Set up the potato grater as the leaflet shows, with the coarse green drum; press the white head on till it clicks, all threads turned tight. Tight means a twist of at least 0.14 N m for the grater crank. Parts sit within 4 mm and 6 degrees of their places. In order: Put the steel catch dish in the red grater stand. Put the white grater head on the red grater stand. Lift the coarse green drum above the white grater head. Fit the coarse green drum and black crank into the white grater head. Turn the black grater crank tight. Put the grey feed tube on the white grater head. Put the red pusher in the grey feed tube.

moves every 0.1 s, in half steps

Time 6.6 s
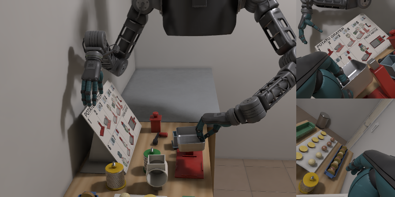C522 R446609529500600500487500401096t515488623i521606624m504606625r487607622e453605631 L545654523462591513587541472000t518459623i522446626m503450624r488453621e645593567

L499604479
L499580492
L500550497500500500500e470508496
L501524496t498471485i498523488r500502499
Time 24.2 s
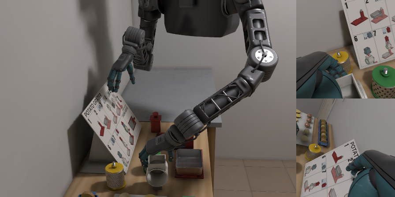C522 R468615574500600500438500421096t515488623i521606624m504606625r487607622e487614671 L500657496502594535600500496071t515498625i521411626m504412626r488412622e594581520

Lt500497500i500504500m500505500r500505500
Li500504500m500505500r500505500
Lt500498500i500504500m500505500r500505500
Lt500497500i500504500m500505500r500505500
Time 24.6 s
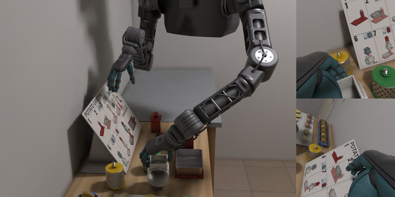C522 R468615574500600500438500421096t515488623i521606624m504606625r487607622e487614671 L500657496502594535600500496063t515495625i521416626m504417626r488417622e594581520

Li500504500m500505500r500505500
Li500505500m500506500r500505500
Lt500502500i500505500m500500499r500499500
Li500505500r500499500
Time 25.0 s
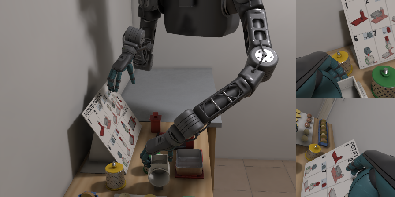C522 R468615574500600500438500421096t515488623i521606624m504606625r487607622e487614671 L500657496502594535600500496061t515496625i521421626m504420625r488420622e594581520

Li500502500
Lt501479499i500510498m500507499r500503500
Lt503456492i499521495m500514497r500506499
Lt505442483i499531491m500518496r500508499
L500496500t504445483i499531491r500508499
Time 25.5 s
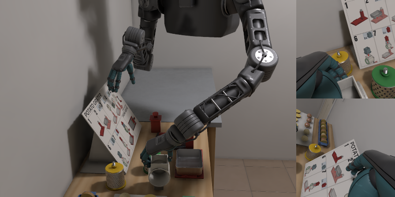C522 R468615574500600500438500421096t515488623i521606624m504606625r487607622e487614671 L500657496502594535600500496056t516493625i520422625m504422625r487421621e594581520

L500486500t504444481i500534490m501519495
L500468503m501519495r501508499e517482488
L504446508499502502500t503444481e531472482
L512428520i499534489
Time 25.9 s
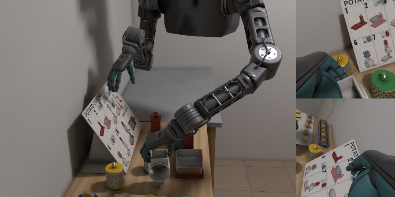C522 R468614574500600500438500421096t515488623i521606624m504606625r487607622e487614671 L500653497502594534600500495055t517492625i521422625m504422625r487422622e598578518

L522418536500502500500
L530418548
L534420557501504498500
L536424563t501445481
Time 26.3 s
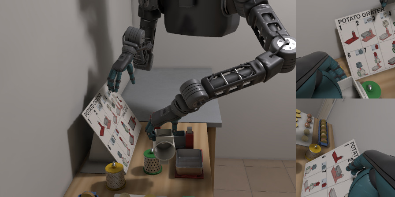C522 R469615574500600500438500421096t515488623i521606624m504606625r487607622e487614671 L506634507503594534600500494055t518492625i519422625m503422625r487423622e612571515

L539430569502504501500
L544436575502504501500
L546442580e561462504
L547450584503504500500e557462506
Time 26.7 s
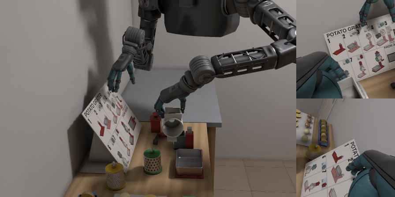C522 R468615575500600500438500421096t515488623i521606624m504606625r487607622e487614671 L516620523503594533600500492055t517492625i519422625m503422625r487423622e626563516

L551460586t500445481
L549476588500504500500
L547492584500506500500
L539504566
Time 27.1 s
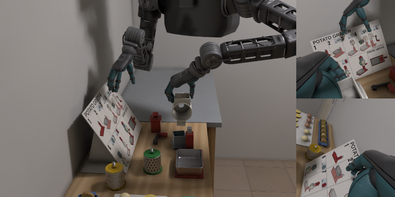C522 R468615574500600500438500421096t515488623i521606624m504606625r487607622e487614671 L526614541504594533599500488055t516492625i519422625m503422625r487422622e638557519

L525510545
L514508524
L505504509t500444481
L502500501500502500500
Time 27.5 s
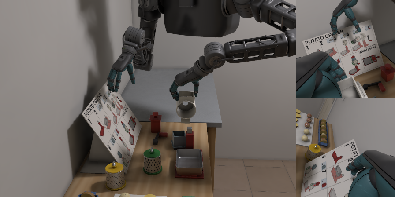C522 R468615574500600500438500421096t515488623i521606624m504606625r487607622e487614671 L530616548504594534599500488055t516492625i519422625m503422625r487422622e641556521

hold
hold
L505508504501502498500
L511518509501504496500
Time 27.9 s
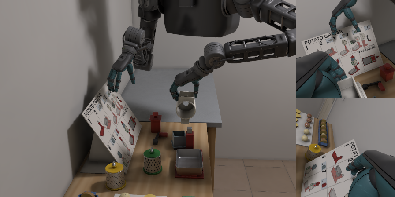C522 R468615574500600500438500421096t515488623i521606624m504606625r487607622e487614671 L531617548505594534599500486055t514492625i519422625m503422625r487422622e641557521

L514526512501504493500
L515530510501504493500
L511530506
L504526501
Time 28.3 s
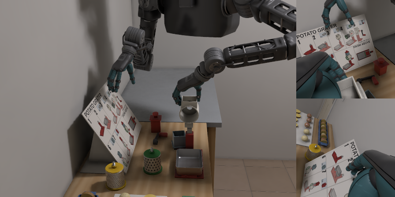C522 R468615574500600500438500421096t515488623i521606624m504606625r487607622e487614671 L534622550510593534599496484055t514492625i519423625m503422625r487422622e640558521

L500518500
L500512500
L500506500
L500502500500500500500
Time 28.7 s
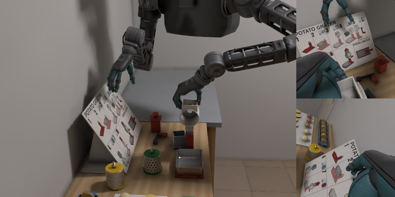C522 R468615574500600500438500421096t515488623i521606624m504606625r487607622e487614671 L534626550510593534599495484055t513492625i519423625m503422625r487422622e640559521

hold
hold
L500506500
L500514500
L502522501
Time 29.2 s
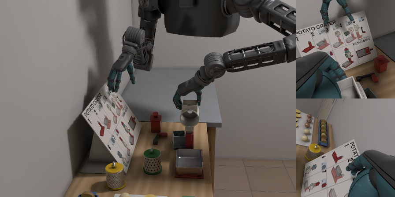C522 R469614574500600500438500421096t515488623i521606624m504606625r487607622e487614671 L534627550510593534599495484055t513493625i519423625m503422625r487422622e640560521

L504530501500500497500t504444481i501533490m501520494r500508498
L506530502
L510536503
L515542504501500496500t505443481m501518495r501508499
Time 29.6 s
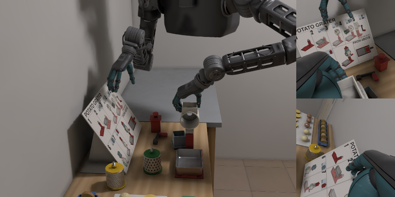C522 R468615574500600500438500421096t515488623i521606624m504606625r487607622e487614671 L534630550510594534599495484055t516493625i520423625m504423625r487423621e639561522

L515540504502500494500
L517540504
L519540508
L519540508
hold
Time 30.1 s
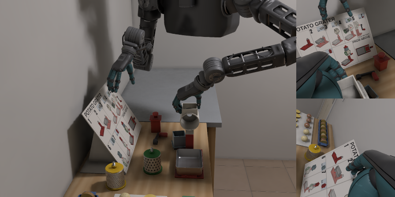C522 R468615574500600500438500421096t515488623i521606624m504606625r487607622e487614671 L534631550510593534598495483055t519493625i521423625m505423624r488423621e639562522

hold
R508506494500492500500t500505501i500495501m500495500r500495500 L511520506500498497500t500469496i500517497m500509499r500504500
R515514479500480500500 L505502504498498499500t499500500i500501500m500501500r500501500
R524524455500464500500i500494501m500495500r500495500 L503498505500498500500t500502500i500498500m500498500r500498500
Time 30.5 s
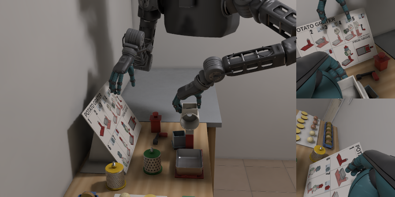C522 R470617571500600500447500415094t515492624i521601625m504602625r488602622e486614671 L534631550510594533599495483058t518495625i521422625m504422625r488423621e639562522

R532534433500452500500t500503501i500499500m500499500r500496500 Lt501504500i500496500m500496500r500496500
R539542415500446500500t500513502i500493501m500497500 Lt500507499i500490500m500490500r500489500
R545548408500442500500t500502500i500499500 Lt499510499i500482500m500481500r500483500
R548554402498440499500t500511501i500494501m500496500 Lt497505500i500487500m500488501r500487500
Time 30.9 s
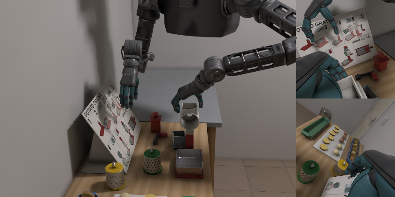C522 R478625555499600501480500402082t515501626i521596626m504599625r488599622e480613661 L534631550510593534599495484075t518502624i521411626m504411625r488412622e639562522

R550560399498440499500t500495499i500502499m500499500e459480430 Lt498500500i500494499m500494500
R549568403498442499500e452472426 Lt498497501i500501500
R547576409498442499500e452466423 L498500499
R544588419498444499500i500502500e463466422 L498494496
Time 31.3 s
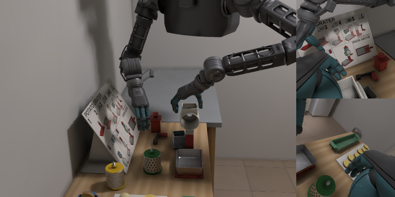C522 R490641533499600500528500404087t515496625i521598625m504598625r488599622e471607645 L534630550510593534599495484081t515502625i521406625m504405625r488405621e639561522

R536590431498448499500 L498486493
R526572454498460499500 L496468486t500499500
R517548473498474499500 L494452482
R510528488498486499500 L493452484e499478492
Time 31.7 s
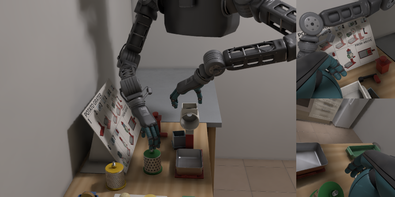C522 R495655524500600500552500415087t515496625i521599625m504598625r488599622e470603633 L533623547510594534599495484080t515501625i521406626m504405625r488405621e640559521

R504512495500494500500 L495464488
L498480493
hold
hold
hold
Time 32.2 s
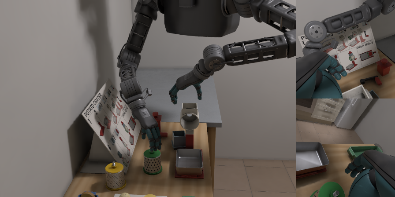C522 R495656524500600500553500415087t515496625i521599625m504598625r488599622e470602632 L532619546510593534599495484080t515501625i521406626m504405625r488405621e639557520

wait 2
Rt500499500i500501500m500501500r500499500
Rt500496499i501503500m501503500r500482498
Rt500494499i502506499m501505500r501452482
Rt500493499i502506499m502507500r502445458
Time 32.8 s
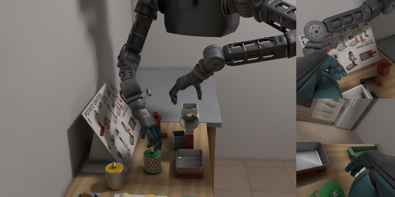C522 R495656524500600500553500415094t515492624i522602625m505601625r488576618e470602632 L532619546510593534599495484080t515501625i521406626m504405625r488405621e639557520

Ri502504499r502465451
Rr502487467
Rr501498487
Rr500500494
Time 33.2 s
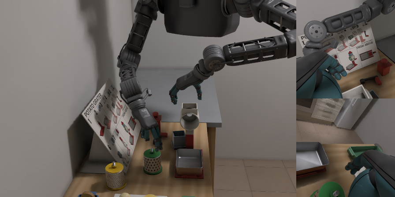C522 R495656524500600500553500415096t515488623i524606624m506606625r490539570e470602632 L532619546510593534599495484080t515501625i521406626m504405625r488405621e639557520

R501502498t500507501i500495501m500495500r500501495
R503510500
R503520500t500506501i500493501m500495500r500500499
R503538500t500505501i500497501m500498500
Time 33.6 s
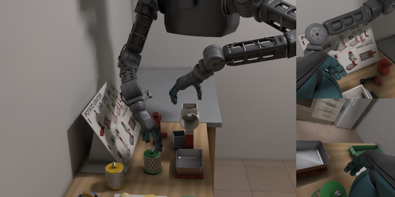C522 R495659524500600500553500415090t515495624i524599625m506601625r490540566e471602631 L532619546510593534599495484080t515501625i521406626m504405625r488405621e639557520

R503550500t500515502i500492502m500493501r500500498
R502552501t500499500i500499500m500498500r500499500
R500544500t500496499r500500501
R500532500r500500501
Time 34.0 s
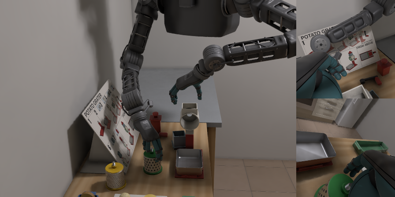C522 R496669524500600500553500415086t515497625i524597626m506598625r490540566e474603630 L532619546510593534599495484080t515501625i521406626m504405625r488405621e639557520

R500520500
hold
hold
hold
Rt500506500i500496500m500495500 Lt500508499i500492500m500492500r500492500
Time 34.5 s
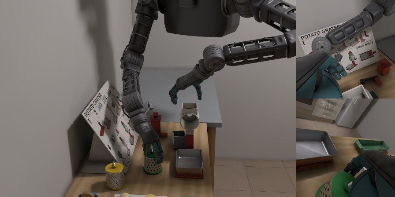C522 R496671524500600500553500415088t515495624i524598626m506598625r490540566e474603630 L532619546510593534599495484080t515501625i521406626m504405625r488405621e639557520

hold
Rt500506500i500496500m500495500
Rt500506500i500496500m500495500
Rt500506500m500495500
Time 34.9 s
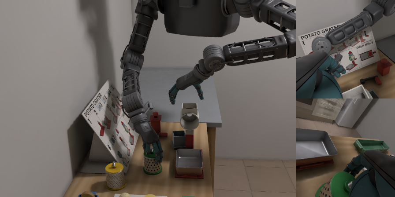C522 R496671524500600500553500415075t515503624i524593626m506592625r490540566e474603630 L532619546510593534599495484095t515508624i521398625m504398625r488397621e639557520

Rt500506500i500496500m500495500
Rt500505500i500497500m500495500
Rt500505500i500496500m500495500
Rt500499500i500496500m501500500
Rm500501500
